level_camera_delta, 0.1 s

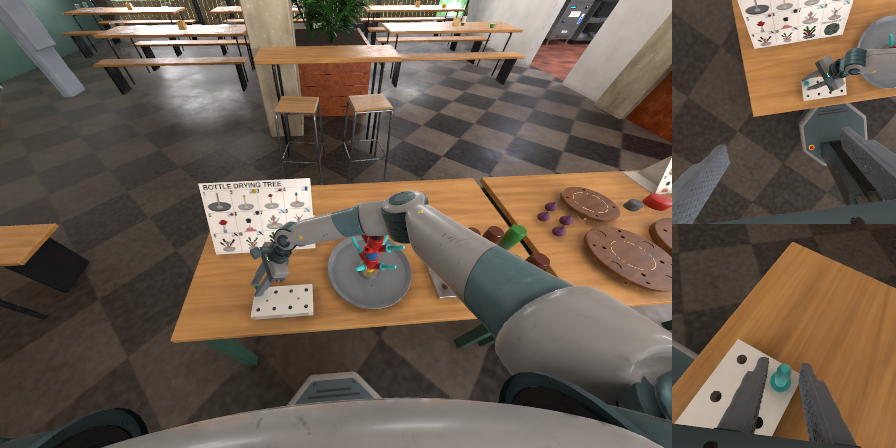R -272 741 328, -53 81 -27, -45 0 89, 36. L -383 97 289, 0 100 0, 100 0 7, 128. Base. Camera 819, 0 77 64, 100 0 0

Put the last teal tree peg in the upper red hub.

R499503499500500500500 L501500500500500500500
